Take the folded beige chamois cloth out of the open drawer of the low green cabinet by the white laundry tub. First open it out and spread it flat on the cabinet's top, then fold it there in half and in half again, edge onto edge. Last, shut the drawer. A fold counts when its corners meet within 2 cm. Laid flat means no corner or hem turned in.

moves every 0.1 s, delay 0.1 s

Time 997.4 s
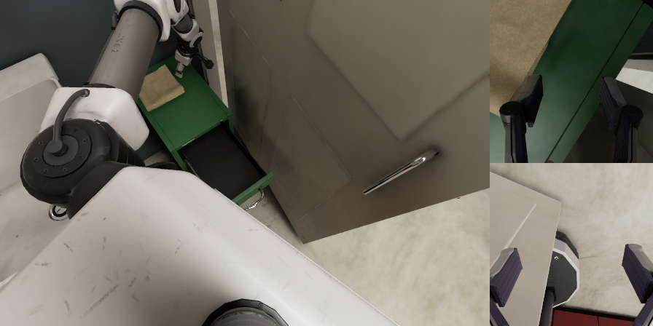C568 R623665300500600500580500441096e603539273 L436689431467592522542493591057e452578369

hold
hold
L494498500499503499492
L487497502498507498471
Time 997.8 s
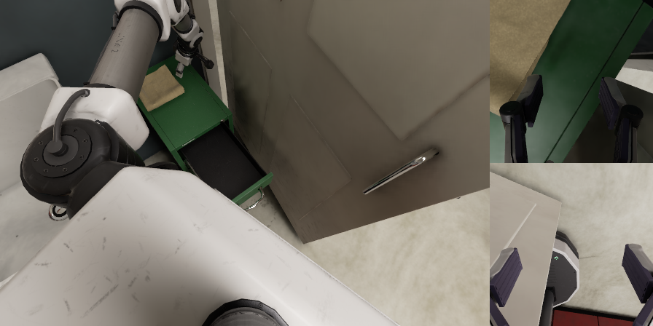C568 R624665300500600500580500441096e603539273 L436689431467592522542493590057e452578369

L476496505496513497500
L469495508495518496465
L463496509494520496500
L464498510494520496489
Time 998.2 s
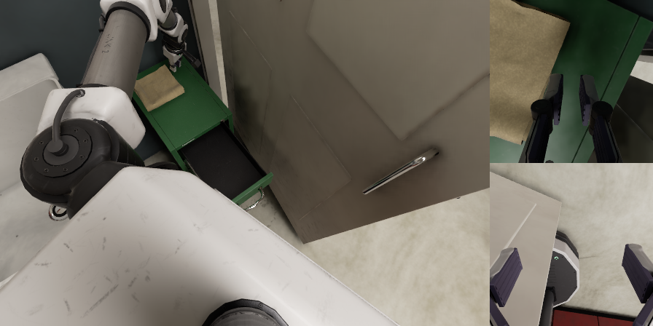C568 R623665300500600500580500441096e603539273 L426688434476594522558496581009e445578368

L468502510495518497500
L475506509497515497500
L486510505498510498500
L494511501
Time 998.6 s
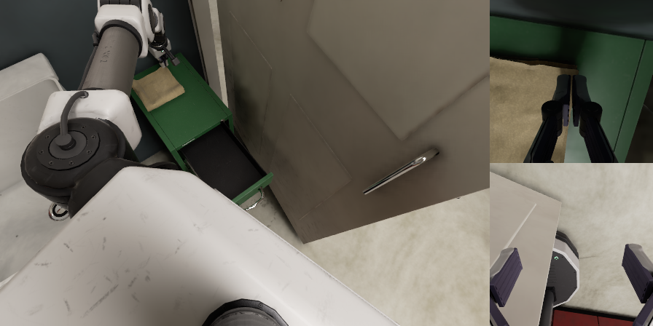C568 R624665300500600500580500441096e604539273 L414690438485597520575498566001e437588366

L499511499
L500510498
L501508497
L501505497
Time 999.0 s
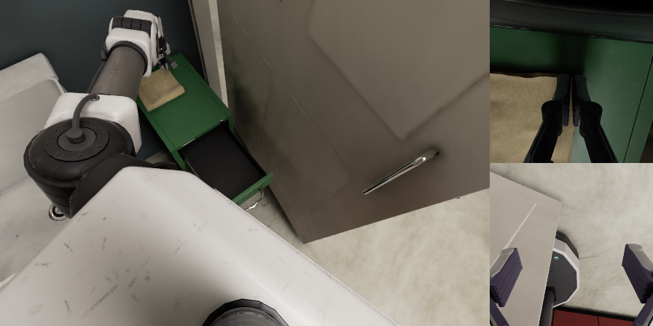C568 R624665300500600500580500441096e604539273 L413695439485597519576499565001e436600363

hold
L501502497
hold
hold
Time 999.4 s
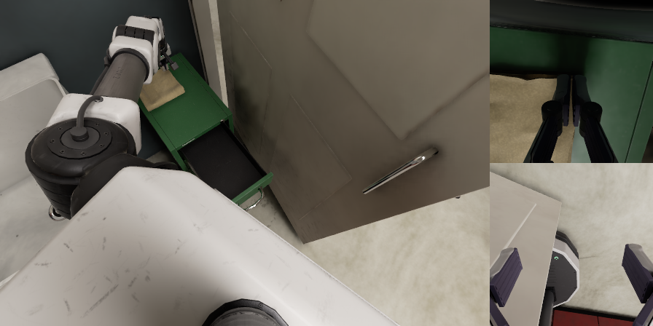C568 R624665301500600500580500441096e604540273 L413696440485597520576498565001e435604362

L500499497
L500495497
L500490497
L501484497501500500508
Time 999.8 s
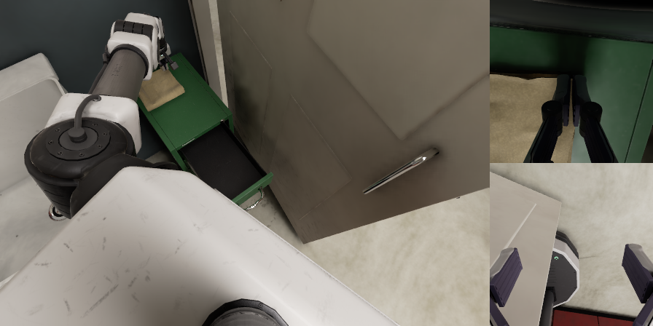C568 R624665300500600500580500441096e604539273 L413695439485597520576498565001e436602362

L506480495501497501500
L514481492502493502527
L525486488503486504500
L535491486505481505528
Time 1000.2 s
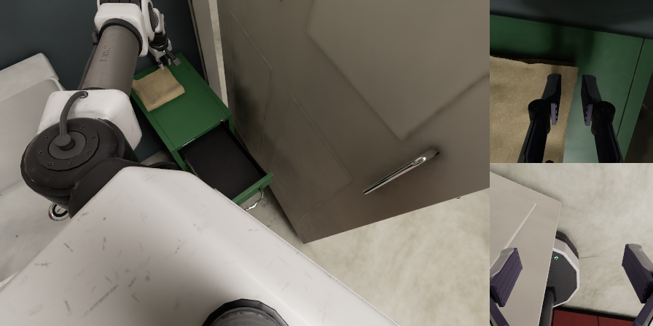C568 R624665300500600500580500441096e604539273 L416689437483596521572498569028e437587366

L541496485507478505500
L540500486507478504517
L531502488506481503500
L522501491505486502500
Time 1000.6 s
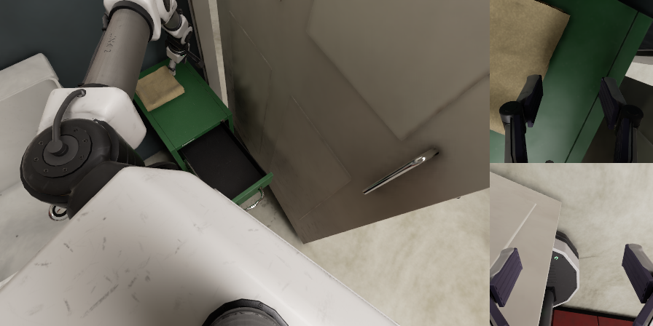C568 R624665300500600500580500441096e603539273 L432689433471593522550495586058e447578369

L511499494
L504498497501497500500
L500498498500499500500
hold
